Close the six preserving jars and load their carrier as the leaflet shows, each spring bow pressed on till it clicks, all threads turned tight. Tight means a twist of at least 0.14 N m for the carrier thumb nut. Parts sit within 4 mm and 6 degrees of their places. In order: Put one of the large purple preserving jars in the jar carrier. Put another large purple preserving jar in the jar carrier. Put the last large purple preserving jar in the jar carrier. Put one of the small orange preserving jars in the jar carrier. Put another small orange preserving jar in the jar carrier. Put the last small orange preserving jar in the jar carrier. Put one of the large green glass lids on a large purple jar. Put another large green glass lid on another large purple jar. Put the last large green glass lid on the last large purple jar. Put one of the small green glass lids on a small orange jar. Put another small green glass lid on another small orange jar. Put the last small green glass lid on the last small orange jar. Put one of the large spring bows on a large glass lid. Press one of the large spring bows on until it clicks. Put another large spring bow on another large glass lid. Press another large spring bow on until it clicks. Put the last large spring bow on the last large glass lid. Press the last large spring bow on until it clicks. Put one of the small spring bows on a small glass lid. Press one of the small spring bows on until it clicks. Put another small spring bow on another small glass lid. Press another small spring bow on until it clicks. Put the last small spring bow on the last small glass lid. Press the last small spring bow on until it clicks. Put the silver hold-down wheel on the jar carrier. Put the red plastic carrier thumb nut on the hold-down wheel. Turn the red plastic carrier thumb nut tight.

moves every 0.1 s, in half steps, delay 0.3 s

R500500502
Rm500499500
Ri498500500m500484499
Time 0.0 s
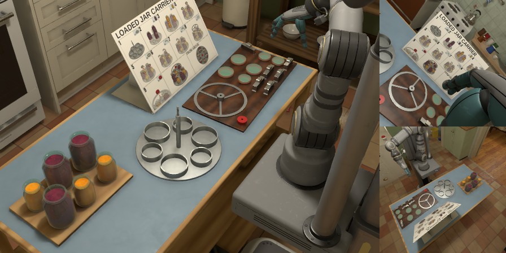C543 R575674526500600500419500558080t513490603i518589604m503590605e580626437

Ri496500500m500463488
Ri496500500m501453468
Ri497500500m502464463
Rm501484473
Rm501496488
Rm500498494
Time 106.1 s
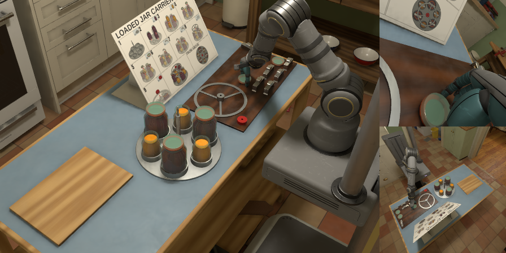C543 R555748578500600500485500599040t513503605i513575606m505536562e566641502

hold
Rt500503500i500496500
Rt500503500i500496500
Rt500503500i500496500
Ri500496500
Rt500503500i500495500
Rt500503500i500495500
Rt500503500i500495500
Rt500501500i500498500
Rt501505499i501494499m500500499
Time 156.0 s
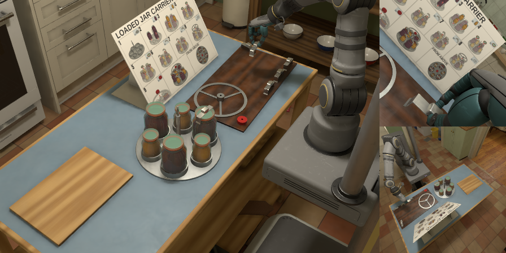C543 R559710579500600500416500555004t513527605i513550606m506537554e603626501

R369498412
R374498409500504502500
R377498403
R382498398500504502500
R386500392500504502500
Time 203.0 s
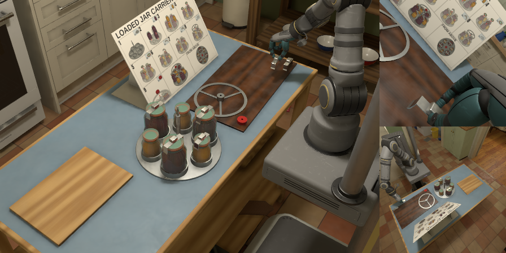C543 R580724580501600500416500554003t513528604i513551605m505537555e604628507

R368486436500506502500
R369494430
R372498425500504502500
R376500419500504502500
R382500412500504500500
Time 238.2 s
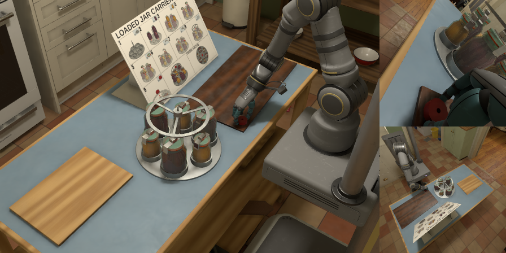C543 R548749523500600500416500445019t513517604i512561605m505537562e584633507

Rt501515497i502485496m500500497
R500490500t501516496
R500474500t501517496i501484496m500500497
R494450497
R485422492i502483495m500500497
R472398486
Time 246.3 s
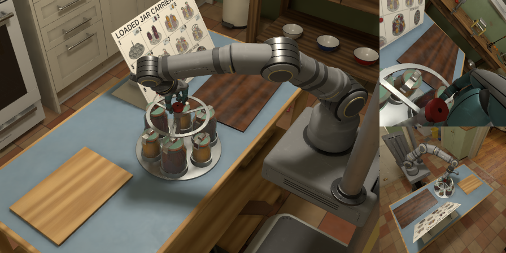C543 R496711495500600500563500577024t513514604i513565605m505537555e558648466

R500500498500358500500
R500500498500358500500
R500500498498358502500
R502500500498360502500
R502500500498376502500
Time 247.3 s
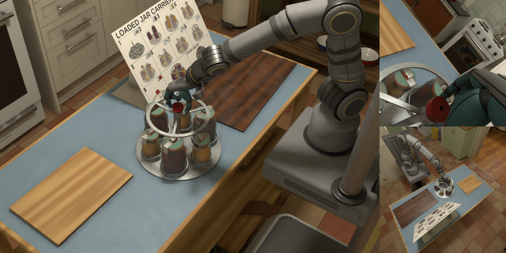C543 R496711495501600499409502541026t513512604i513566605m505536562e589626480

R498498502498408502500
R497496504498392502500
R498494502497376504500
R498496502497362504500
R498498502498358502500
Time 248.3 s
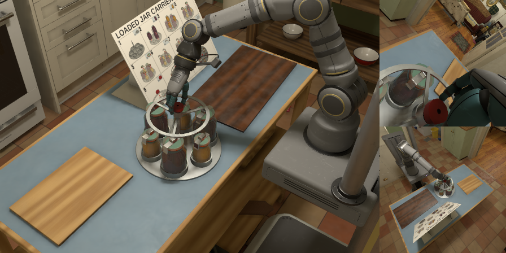C543 R496710495500600501449501414026t513512604i513566605m505536562e577634503

R502500502500372498500
R502500502500410498500
hold
hold
hold
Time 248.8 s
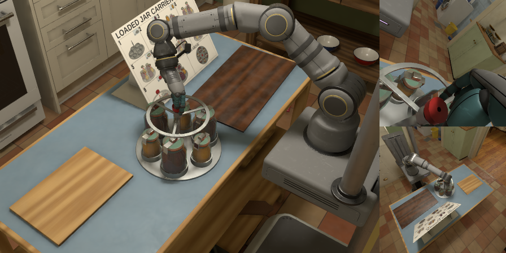C543 R496711495499600500541500409026t513512604i513566605m505536562e559651508

R502498500
hold
hold
hold
R502498500
hold
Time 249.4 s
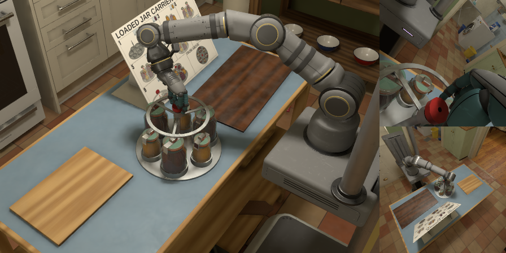C543 R496711495500600500559500419026t513512604i513566605m505536562e555656506

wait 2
Rt500504500i500496500
Rt500505500i500495500
R500498500500502500500i500495500
R500500500500504500500t500504500i500495500
R500500500500516500500t500504500i500495500
R502500502500532500500i500495500
R502498502500568500500t500502500i500497499
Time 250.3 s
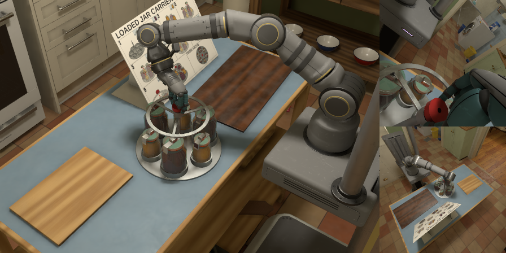C543 R496710495500600500559500419020t513516604i513562605m505536562e555655506

R502498502500600502500t501508499i501491498m500500498
R502498502500626502500t502514497i502486496m500500497
R502498502498638500500t502516496i502485496
R502498502498642500500t502517496i502484495m500500497
R502498502498642500500m500500497
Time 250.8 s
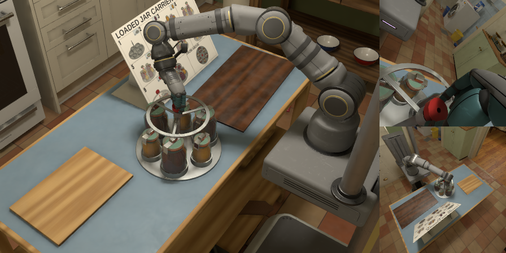C543 R496711495500600500541500409017t512518604i513559605m505536562e560650508

R502498502500642500500t503516496
R502500502500642500500m500500497
R502500502500640500500
R504500503500638500500
R504500503500622502500t504516496m500500498
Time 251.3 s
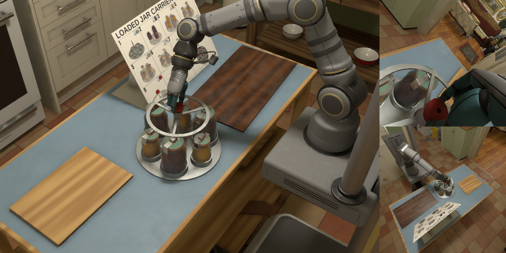C543 R496711495500600500444500417015t511519604i514557605m505536557e578634503

R504498501500606502500e530482436
R502498500500590502500
R500498498500584502500t503514496m500501499
R500498498500582502500e500500456
R500498498502584500500
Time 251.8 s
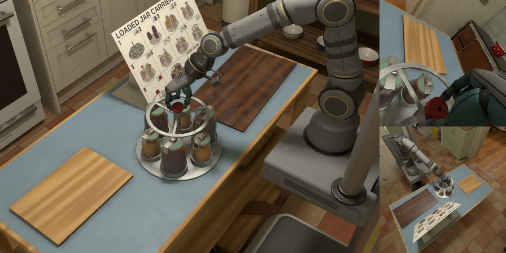C543 R496711495501600500400501490014t513521604i513559605m505536554e589626489

R500498498502588500500
R500498500504606501500
R498498502504622501500e448522442
R498498502504636501500
R498496500504640501500
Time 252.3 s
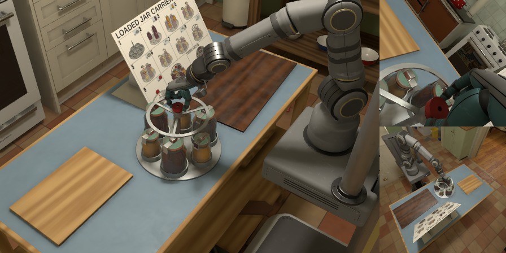C543 R496711495501600498408501540014t513521604i513560605m505537553e589626481

R500498500504642499500
R500498500502642498500
R500498498500642498500
R500498500500642498500
R500498498500642498500
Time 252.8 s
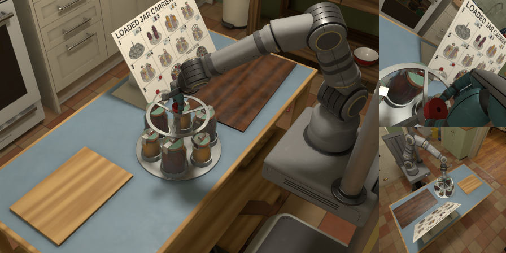C543 R496711495499600499477501597015t513519604i513558605m505537553e577632470

R500498500500632498500
R500498500500594498500
R500498500
R500498500500520498500
hold
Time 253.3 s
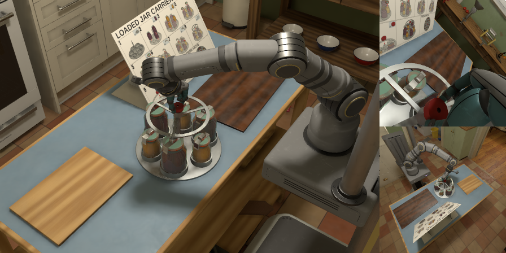C543 R496711495499600500566501575015t513519604i513558605m505537553e558648467

hold
Ri501485496
Rt501507499i500493499
R500498502500498500500t500499500i501500500
R500498502500496500500i501501500
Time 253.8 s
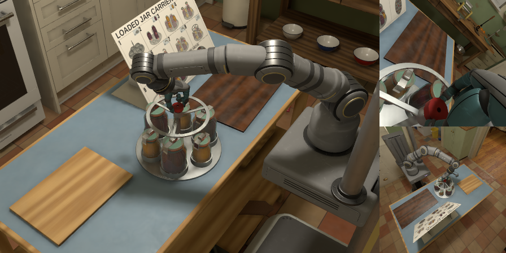C543 R496711495500600500582500558015t513519604i513558605m505537553e553653469

R500498502500492500500t500498500i501501500
R500498502498484500500t500498500i500501500
R502500502498470500500t500497500i500502500
R502500502500438500500t500495500i500505500m500499504
R502498502500404500500m500499506
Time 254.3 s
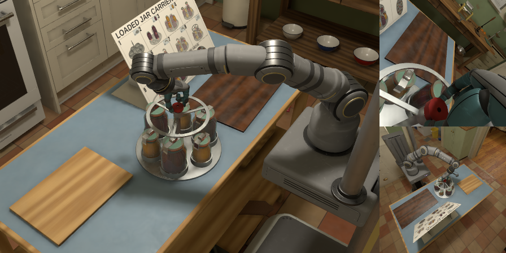C543 R496711495500600500581500559018t513518604i513561605m505537553e554653468

R502498500500376500500i499503500m500499506
R502498500500364500500m500500505
R502498500500358500500
R500500500500358500500m500501502
R500500500500358502500
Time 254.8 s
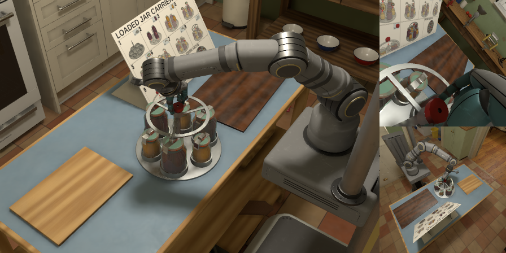C543 R496711495500600500548500588025t513513604i513565605m505536558e562644466

R500500498500358502500m500500501
R502500498500358502500
R502500498500362502500
R502500500500378502500
R500498502500396502500
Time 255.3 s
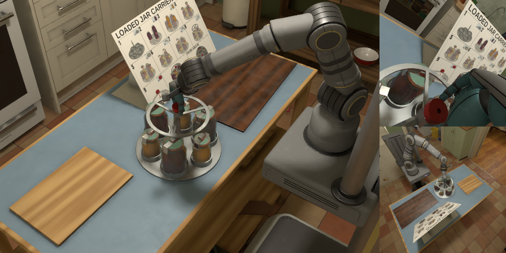C543 R496711495500600499456501590026t513512604i512566605m505537562e581630472

R499496504500410502500e516494543
R499496506502416502500
R499496506502416502500
R497496504500414502500e490506551
R496498501500408502500
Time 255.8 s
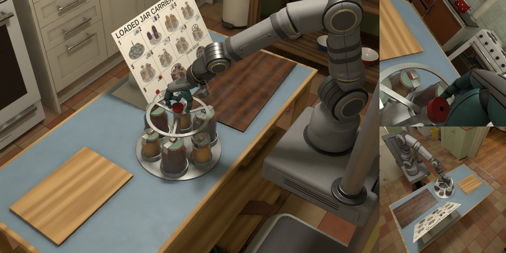C543 R496711495501600499405501530026t513512604i512566605m505536562e590626482

R495496503498392502500
R498496502497376504500
R498496502497364504500
R500498502498358502500
R501498504498358502500
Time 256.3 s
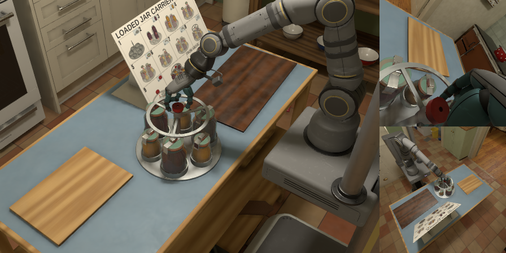C543 R496711495501600501402501479026t513512604i512566605m505536562e588627491

R501500504498358500500
R501500504498358500500
R501500504500358500500
R502500502500360500500
R502500502500374500500
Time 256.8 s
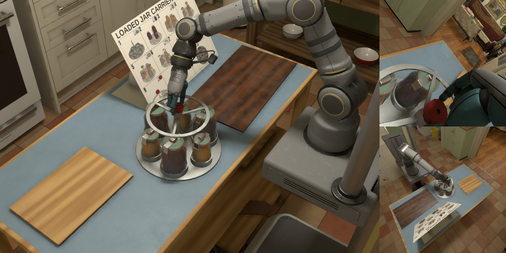C543 R496710495500600500466500406026t513512604i512566605m505536562e574637506

R502500502500412498500
R502500502500452498500
hold
hold
hold
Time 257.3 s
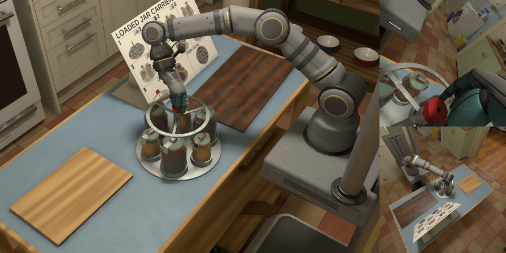C543 R496711495499600499547500412026t513512604i512566605m505536562e557654508

R502498500502500500500t500501500i500498500
Rt500505500i500494500
R502498500502502500500
R502498502500506500500i500494500
R502498502500516500500t500504500i500494500
R502498502500534502500i500494500
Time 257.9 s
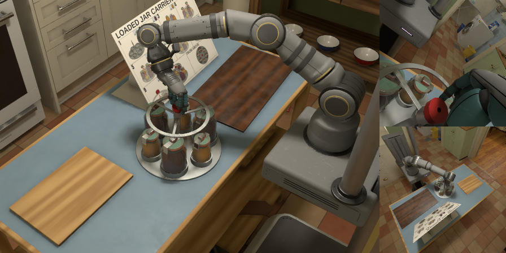C543 R496711495500600500558500419025t513513604i512565605m505536562e555656507

R502498502500570502500t500503500i500499499
R500500502500608502500t501504499i501493498
R500500502500636500500t501511498i502487496m500500498
R500498502498648500500t502515497i503481495m500500497
R502498502498654500500i502483495
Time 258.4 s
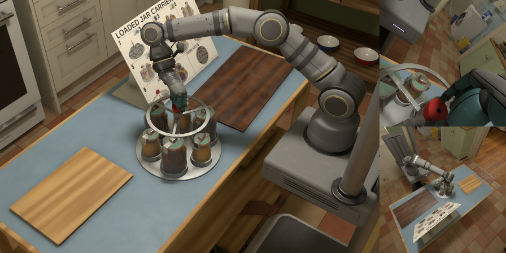C543 R496711495500600500550500413017t512518604i512559606m505536562e558652508

R502498502498654502500t502516496m500500497
R503498505500656502500m500500497
R503498505500652502500
R503498505500638502500t503516496m500500497
R503500505500620500500
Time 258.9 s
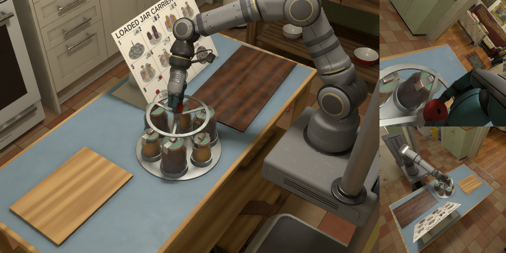C543 R496711495500600500463500407016t512518604i513557605m505536559e577635505

R504500503500606500500e532482434
R502498500500596502500t502513497m500500498
R502498500500588502500
R502498500500582502500e504496456
R502498500500580502500
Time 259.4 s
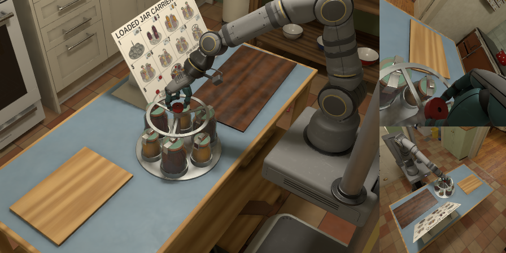C543 R496711495501600501403501476015t513520604i512559605m505537555e589626490

R502500498500594500500i503482495m500501499e485504449
R500498500502610500500
R500498502504630501500
R500498502506642501500
R500498502506650501500
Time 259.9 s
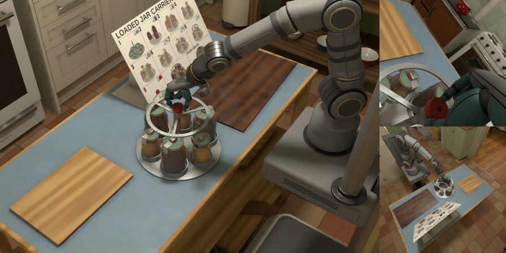C543 R496711495501600499408501539015t513521604i512559605m505537553e590626482

R500498500504654501500
R500498500502654500500
R502498498502654500500
R500498498500654500500
R500498498500652500500
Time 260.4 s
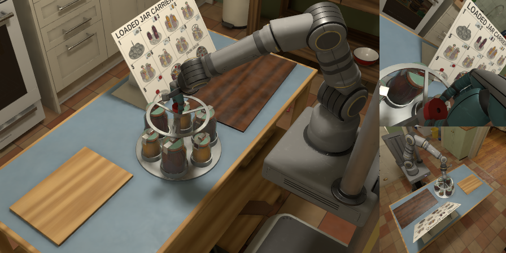C543 R496711496500600499477500597016t513519604i513557605m505538553e577632470

R500498498500624498500
R500500498500578498500
hold
R500498500498512500500
hold
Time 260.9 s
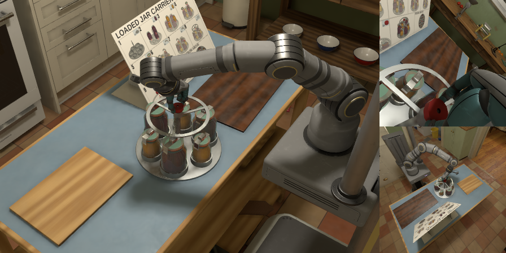C543 R496711495499600501571500571016t512519604i513557605m505538553e557649467

hold
Rt502511498i501488497
R500498500500496500500t500503499i500497499
R500498500500494500500t500499500i500501500
R500498502500490500500t500498500i500501500
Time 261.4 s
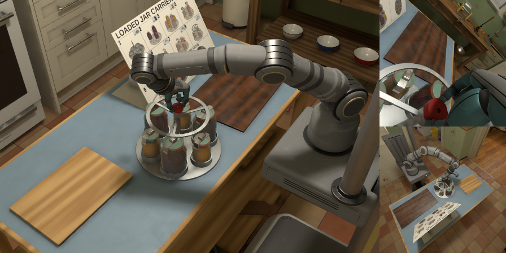C543 R496711495500600500582500558016t513519604i513557605m505538553e553653469

R500498502500482500500t500498500i501501500
R500498502500468500500t500497500i500501500
R500500502500434500500t500495500i500506500m500500502
R502498502500396500500t500496500i500507500m500500505
R502498502500366500500i500505500m500498506
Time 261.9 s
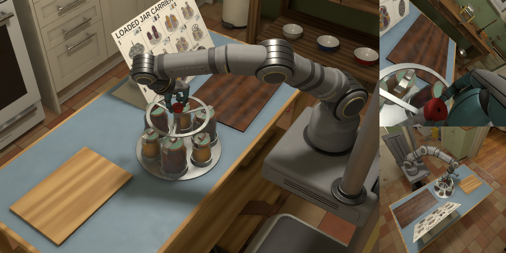C543 R496711495500600500580500561019t513517604i513560605m505538553e554652468

R502498500500352500500i500501500m500499506
R502498500500348500500m500500505
R502500500500346500500
R502500498500346500500
R502500498500348500500
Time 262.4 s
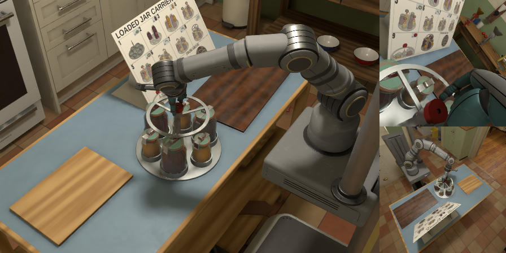C543 R496711496500600500525500597026t513513604i513567606m505536559e567640466

R502500498500362500500
R502500498500378500500
R500500500500394502500
R500498502500404502500
R499498506500412502500e510498542
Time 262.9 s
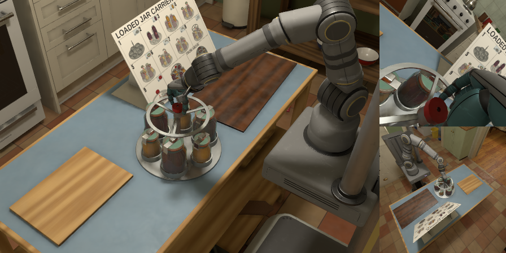C543 R496711495501600500437500578026t513512604i513566606m505537562e586627476

R497496506502418502500
R497498506502418502500e495504548
R497498504500406500500
R497496504500390502500
R498494502498374502500e456526577
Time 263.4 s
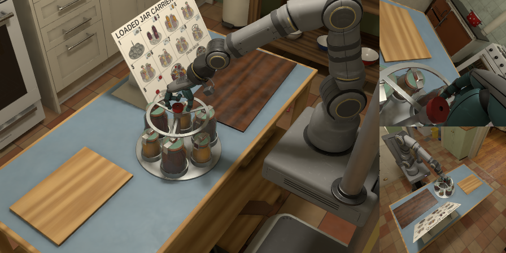C543 R497711495501600500401501515026t513512604i513566606m505537562e590626484

R498494500497360504500
R498496502498352502500
R499498504498346502500
R501500504498346500500
R501500504498346500500
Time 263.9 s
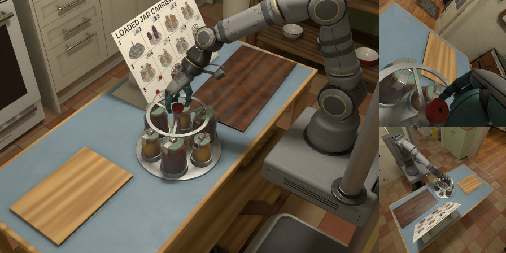C543 R496711495501600501417501445026t513512604i513566606m505537562e584629496

R503502505500348498500
R502500502500348498500
R501500504500376498500
R502500502500422498500
hold
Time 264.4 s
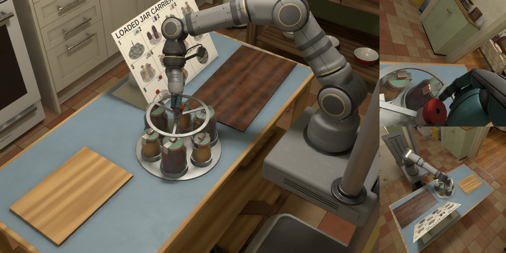C543 R496710495499600500506500400026t513512604i513566606m505537562e566644509

hold
hold
hold
Rt500503501i500497500
R500498500t500505501i500495500
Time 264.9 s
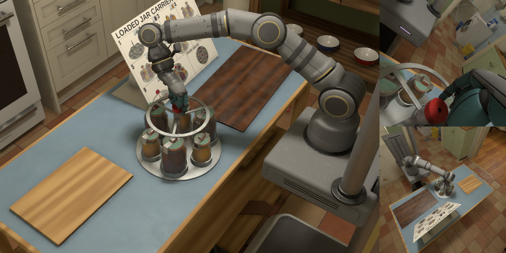C543 R496711495500600500556500417026t513512604i513566606m505537562e556655507

Rt500505500i500495500
R500498500500504500500t500505500i500494500
R500498502500516500500t500505500i500494500
R502498502500534500500t500505500i500494500
R502498502500570500500t500504499i500495499
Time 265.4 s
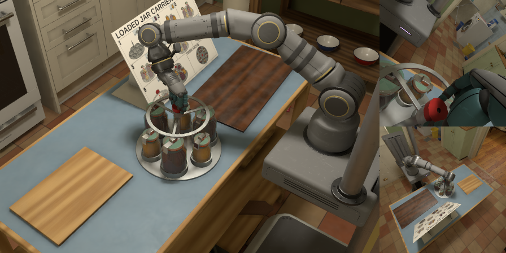C543 R496711495500600500557500418019t513517605i513561606m505537562e556655507

R502500502500606500500t501510497i501489497m500500498
R502500502500634500500t502516496i502484495m500500497
R502498502500648502500t502516496i502484495
R502498502500652502500t502518496i502483495m500500497
R502498502500654502500
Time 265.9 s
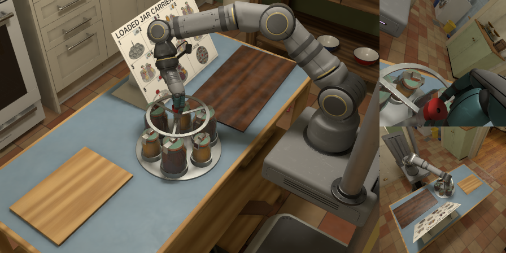C543 R496711495500600501522501402016t512519604i513558606m505537561e561650509

R502498502500654502500m500500497
R502498502500652502500
R502498502500636502500
R504500503500620502500t504518495m500500498
R504500503500604502500e530482434
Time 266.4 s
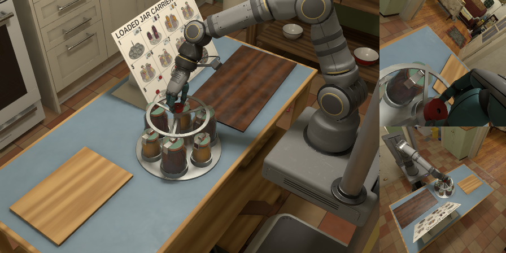C543 R496711495500600501428501431016t512519605i513557605m506537557e580632502

R502500500500594502500
R500498498500588502500t502515496m500501498
R500498498500582502500e502498456
R500498498500584502500
R500500500500596500500e483506451
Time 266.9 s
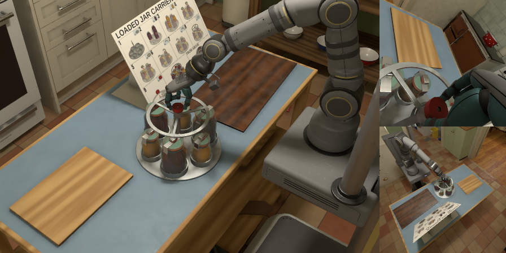C543 R496711495501600501400501496015t513521604i513559606m506537554e590626488

R500498502502612500500
R498498502504628501500
R498498502506642501500
R500498502506650501500
R500498500504654501500
